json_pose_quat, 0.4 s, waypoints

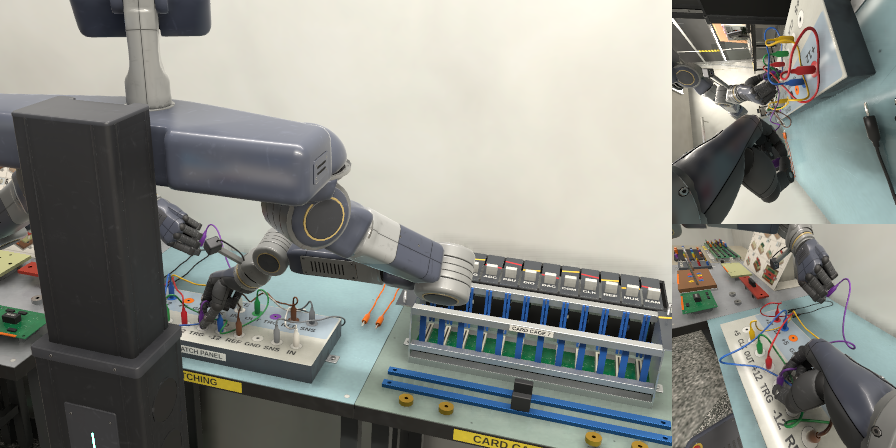R 266 71 57, -34 36 -87, 77 64 -3, 2, tips 17 35 123, 16 59 124, 7 44 69, -10 40 61, -21 40 56. L 470 181 99, 49 -62 -61, 79 62 0, 0, tips 18 -37 106, 19 -51 108, 6 -44 67, -10 -42 60, -21 -41 54. Base. Camera -829 -551 787, 88 28 -39, 31 -95 1
{"right": {"position": [0.266, 0.071, 0.057], "rotation": [0.239, -0.415, -0.873, -0.094], "gripper": 0.002, "thumb": [0.017, 0.035, 0.123], "index": [0.016, 0.059, 0.124], "middle": [0.007, 0.044, 0.069], "ring": [-0.010, 0.040, 0.061], "little": [-0.021, 0.040, 0.056]}, "left": {"position": [0.470, 0.181, 0.099], "rotation": [0.395, 0.394, 0.807, -0.192], "gripper": 0.000, "thumb": [0.018, -0.037, 0.106], "index": [0.019, -0.051, 0.108], "middle": [0.006, -0.044, 0.067], "ring": [-0.010, -0.042, 0.060], "little": [-0.021, -0.041, 0.054]}, "base": [0.000, 0.000, 0.000]}

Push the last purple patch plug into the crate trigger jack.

{"right": {"position": [0.266, 0.071, 0.056], "rotation": [0.240, -0.415, -0.873, -0.093], "gripper": 0.015, "thumb": [0.015, 0.027, 0.125], "index": [0.015, 0.069, 0.125], "middle": [0.006, 0.043, 0.074], "ring": [-0.010, 0.040, 0.066], "little": [-0.021, 0.039, 0.061]}, "left": {"thumb": [0.018, -0.039, 0.105], "index": [0.020, -0.049, 0.106], "ring": [-0.010, -0.042, 0.059]}, "base": [0.000, 0.000, -0.001]}
